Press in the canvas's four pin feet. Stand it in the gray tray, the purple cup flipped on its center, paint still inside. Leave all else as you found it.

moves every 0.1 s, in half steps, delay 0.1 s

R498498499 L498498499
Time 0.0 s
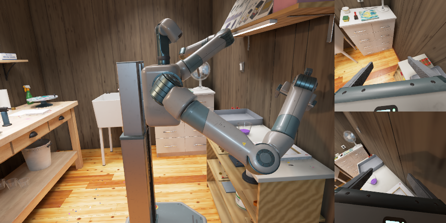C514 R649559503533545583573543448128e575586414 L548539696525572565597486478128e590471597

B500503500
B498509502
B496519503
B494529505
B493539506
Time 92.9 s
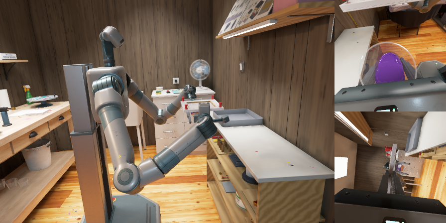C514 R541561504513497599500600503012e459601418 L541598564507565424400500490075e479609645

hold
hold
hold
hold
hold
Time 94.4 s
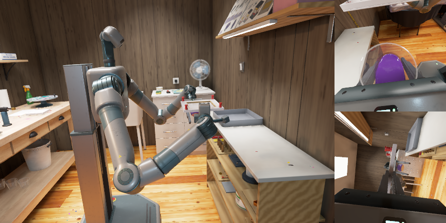C514 R541561505513497599500600503012e459601418 L541598564508565424401500490079e478609645

R504504588502494501500e545520549 L497498501
R505504597502494501500e549520555
R506502599501492498500e553518556
R504504599500492500500e553516556
R505504590500494500500e547514554
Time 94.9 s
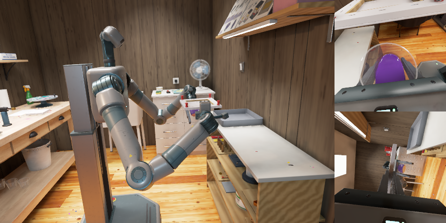C514 R543563524507497600500600503012e468605427 L541598564508565424401500490079e478609645

R503506577500496500500e536512548
R502510549
R499516523
R499520502502498501500
R498518493
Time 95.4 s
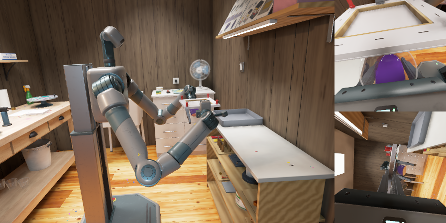C514 R544565536505497600500600503012e474607435 L541598564508565424401500490079e478609645

R499516489
R500518487
R499518485
R499518485
R499516485
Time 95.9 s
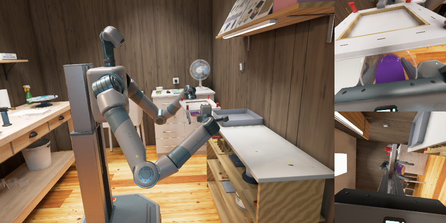C514 R545569534504494600499600506012e472609436 L541599563508565425401500490079e478609645

R500514487
hold
hold
hold
hold
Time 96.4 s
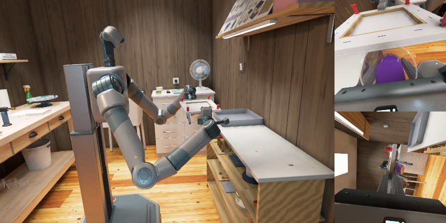C514 R545570533504493600499600507013e470610436 L541599563508566425401500490079e478609645

hold
hold
R498500499 L499494504498500499497
R498494499 L499496504
R498482499 L499504504
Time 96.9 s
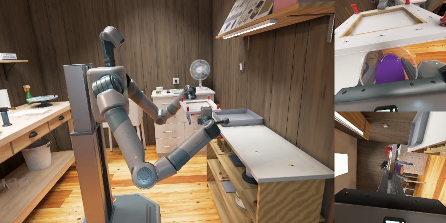C514 R545570533504493600499600507013e470610436 L541599563507566425401500490078e478609645

R498470499 L499512504
R496468499 L497522501
R496470499 L497528503
L496528505500500500497
R497490501 L495524513500498500496
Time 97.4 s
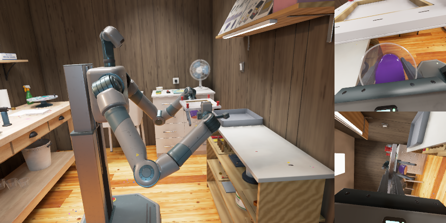C514 R545566532504497600500600503012e473606433 L541603564508565424400500490077e476610645

L495514526500496500509
L494508542500492500500
L493506563502488501500
R496496505 L491506582502484501500
R495496509500498500500 L489506600502480501500
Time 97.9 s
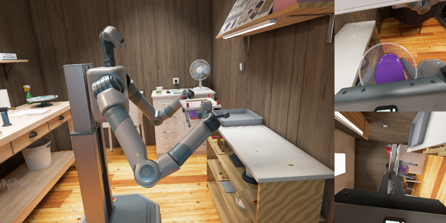C514 R545565532504497600500600503012e474606433 L541606572511565425401500485076e471612649

R494496513498496499500 L485506611502478501500
R494496517498494499500 L485506618502478501500
R494496519498494499500 L486508620504478501500e435494560
R492496518498494499500 L486508620504478501500e436494556
R492496518498494499500 L486508622504478501500
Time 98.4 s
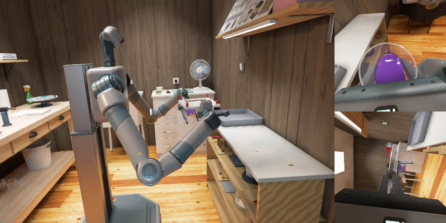C514 R544565535500498600500600502012e476606434 L539608596523566429405500469077e458612663

R492496518498494499500 L486508622504478501500
R492494518500494500500 L486508622502478501500
R492494516500494500500 L486508622502476501500
R494496513 L486508622504476501500
L484506621504476501500e441484537
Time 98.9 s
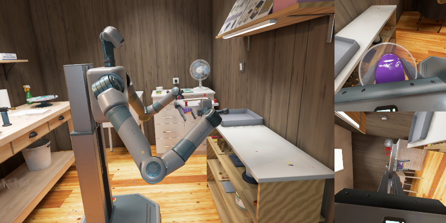C514 R543564539496500600500600500012e479605436 L536610622534568435412500453077e443609675

R497498503 L483506623504478501500e445484532
L483508623504478501500
L485508624504476501500
R498498499500498500500 L484508621504476501500
L483506617504478501500
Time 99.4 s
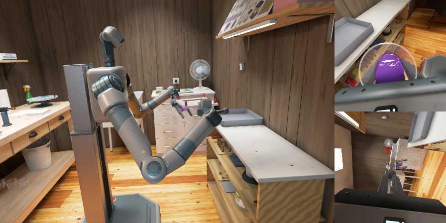C514 R543564540496500600500600500012e480605437 L534612649544569443421500439077e430605683

L485506605504480501500
L489504589502484501500
L489504568502486501500
L491500550502490501500
L494500530
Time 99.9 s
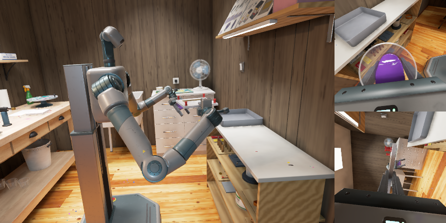C514 R543564540495500600500600500012e481605437 L532614670551570450429500429077e422602687

hold
L497498503
L497498501
hold
hold
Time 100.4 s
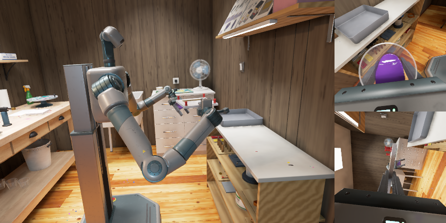C514 R543564540495500600500600500012e481604437 L531614673551571451431500428077e421601688

hold
hold
hold
R497498497 L499496496
R496498494
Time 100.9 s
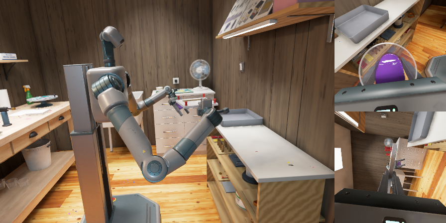C514 R543564540495500600500600500012e481604437 L531614673551571451431500428077e421601688

hold
hold
hold
hold
hold
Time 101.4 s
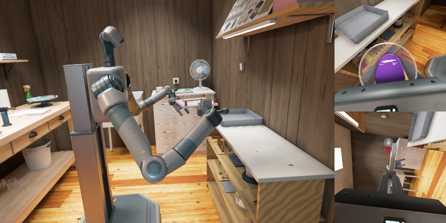C514 R542564540495500600500600500012e480605436 L531614672551571451431500428077e421601688

hold
hold
hold
hold
B504503500
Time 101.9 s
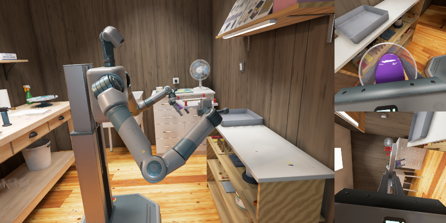C514 R542564540495500600500600500012e480605436 L531614672551571451431500428077e421601688

B513510500
L500498500 B524519500
B534527501
B541533501
B547537501
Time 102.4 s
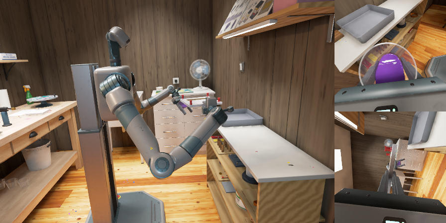C514 R552565548495500600500600500012e488605444 L541614681551571451431501428077e429601695

B551540501
B553542501
B553542501
B551540501
B546536501
